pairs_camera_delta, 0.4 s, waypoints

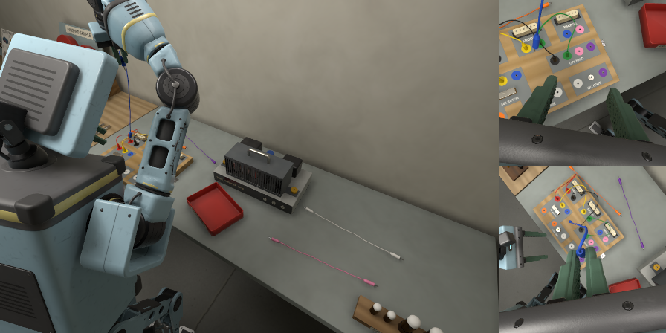R -406 -341 821, -21 42 88, 85 -37 38, 9. L -557 -114 978, 55 42 72, 38 64 -67, 60. Base. Camera 864, -1 -72 -70

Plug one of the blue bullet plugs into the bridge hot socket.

R: position x=+2 y=+0 z=+0 rotation rx=+0.0 ry=-0.1 rz=+0.1 grip=-9 | L: position x=+2 y=+0 z=+0 rotation rx=+0.0 ry=-0.1 rz=+0.1 | base forward=+0 left=-1 turn_left=-0.1
